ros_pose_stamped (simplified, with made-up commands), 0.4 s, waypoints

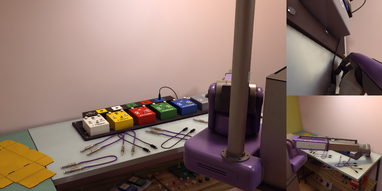R 515 -695 2, 23 -44 -87, 88 48 -1, 9, tips 18 28 104, 18 68 105, 7 35 85, -9 31 76, -18 32 67. Base. Camera -519 1173 797, 61 -72 -34, -77 -64 -2
pose: {position: {x: 0.5146, y: -0.6948, z: 0.0022}, orientation: {x: 0.491, y: 0.832, z: -0.138, w: 0.218}}
gripper: {position: 0.0091}
thumb: {thumb_x: 0.0176, thumb_y: 0.0275, thumb_z: 0.1038}
index: {index_x: 0.0177, index_y: 0.0677, index_z: 0.1050}
middle: {middle_x: 0.0068, middle_y: 0.0355, middle_z: 0.0852}
ring: {ring_x: -0.0086, ring_y: 0.0311, ring_z: 0.0756}
little: {little_x: -0.0178, little_y: 0.0315, little_z: 0.0665}
base: {forward: 0.0000, left: 0.0000, turn_left: 0.000}

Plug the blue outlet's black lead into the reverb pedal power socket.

pose: {position: {x: 0.5148, y: -0.6945, z: 0.0164}, orientation: {x: 0.507, y: 0.827, z: -0.134, w: 0.204}}
gripper: {position: 0.0093}
thumb: {thumb_x: 0.0175, thumb_y: 0.0272, thumb_z: 0.1040}
index: {index_x: 0.0181, index_y: 0.0682, index_z: 0.1048}
middle: {middle_x: 0.0067, middle_y: 0.0358, middle_z: 0.0857}
ring: {ring_x: -0.0090, ring_y: 0.0314, ring_z: 0.0777}
little: {little_x: -0.0178, little_y: 0.0325, little_z: 0.0685}
base: {forward: -0.0001, left: 0.0000, turn_left: 0.000}
